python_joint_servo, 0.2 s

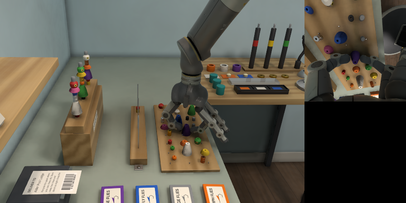R joints -44 46 -50 123 47 46 119, 500 7 14, 0 0 -100, -100 -1 0, 25, tips 0 -25 158, 30 124 157, 0 23 160, -30 124 157. Torso joints 734. Camera 370 827 538, 26 -85 -45, -95 -30 2
arm.servo_j([-0.763, 0.803, -0.869, 2.149, 0.823, 0.806, 2.085])
arm.gripper.move(0.025)
arm.move_thumb(0.000, -0.025, 0.158)
arm.move_index(0.030, 0.124, 0.157)
arm.move_middle(0.000, 0.023, 0.160)
arm.move_ring(-0.030, 0.124, 0.157)
torso.move(0.734)

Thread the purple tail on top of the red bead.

arm.gripper.move(0.016)
arm.move_thumb(0.000, -0.020, 0.158)
arm.move_index(0.030, 0.124, 0.158)
arm.move_middle(0.000, 0.018, 0.160)
